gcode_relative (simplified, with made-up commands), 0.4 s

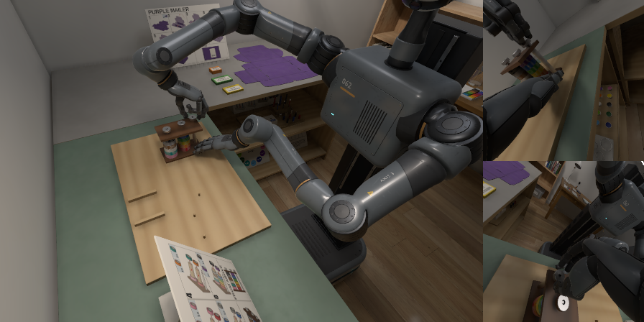R 518 -326 150, 0 1 -100, -95 30 0, 29, tips 16 24 123, 26 70 124, 6 69 124, -13 40 67. L 446 -219 6, 4 -4 -100, -69 72 -6, 28, tips 58 -103 74, 33 -143 96, 6 -153 101, -22 -144 97. Base. Camera 707 388 660, -34 -62 -71, -90 44 5

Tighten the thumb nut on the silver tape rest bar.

T1 G91 G1 X0.7 Y0.2 Z-4.0 A-0.1 B-0.3 C3.8 S29.0
T2 G91 G1 X0.0 Y0.0 Z0.0 A0.0 B0.0 C0.0 S12.9
